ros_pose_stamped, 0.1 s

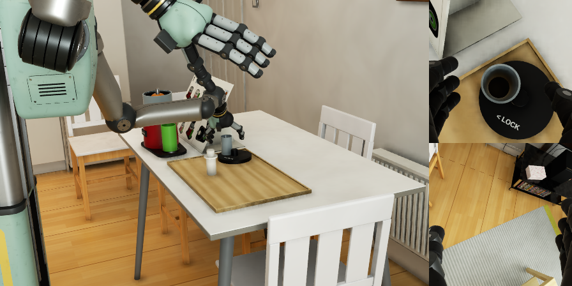R 393 -461 528, 67 2 -74, 44 -81 38, 126, tips 0 -75 145, 23 74 147, 0 74 147, -23 74 147. L 552 624 96, 23 57 -79, 93 -38 0, 97, tips 0 61 146, 23 -54 147, 0 -55 147, -23 -55 147. Base. Camera 238 -1326 680, 13 95 -30, 99 -15 -5
right_pose: {position: {x: 0.3930, y: -0.4614, z: 0.5275}, orientation: {x: 0.888, y: 0.288, z: 0.343, w: 0.103}}
right_gripper: {position: 0.1261}
right_thumb: {thumb_x: 0.0000, thumb_y: -0.0753, thumb_z: 0.1451}
right_index: {index_x: 0.0230, index_y: 0.0736, index_z: 0.1467}
right_middle: {middle_x: 0.0000, middle_y: 0.0736, middle_z: 0.1467}
right_ring: {ring_x: -0.0230, ring_y: 0.0736, ring_z: 0.1467}
left_pose: {position: {x: 0.5525, y: 0.6242, z: 0.0958}, orientation: {x: -0.784, y: -0.528, z: -0.270, w: 0.183}}
left_gripper: {position: 0.0975}
left_thumb: {thumb_x: 0.0000, thumb_y: 0.0605, thumb_z: 0.1457}
left_index: {index_x: 0.0230, index_y: -0.0544, index_z: 0.1468}
left_middle: {middle_x: 0.0000, middle_y: -0.0546, middle_z: 0.1469}
left_ring: {ring_x: -0.0230, ring_y: -0.0554, ring_z: 0.1469}
base: {forward: 0.0000, left: 0.0000, turn_left: 0.000}

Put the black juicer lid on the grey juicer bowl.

right_pose: {position: {x: 0.3927, y: -0.4612, z: 0.5277}, orientation: {x: 0.888, y: 0.287, z: 0.344, w: 0.102}}
left_pose: {position: {x: 0.5543, y: 0.6265, z: 0.0799}, orientation: {x: -0.784, y: -0.527, z: -0.271, w: 0.183}}
left_gripper: {position: 0.0826}
left_thumb: {thumb_x: 0.0000, thumb_y: 0.0540, thumb_z: 0.1447}
left_index: {index_x: 0.0230, index_y: -0.0434, index_z: 0.1468}
left_middle: {middle_x: 0.0000, middle_y: -0.0437, middle_z: 0.1469}
left_ring: {ring_x: -0.0230, ring_y: -0.0445, ring_z: 0.1469}
base: {forward: 0.0000, left: 0.0001, turn_left: 0.000}
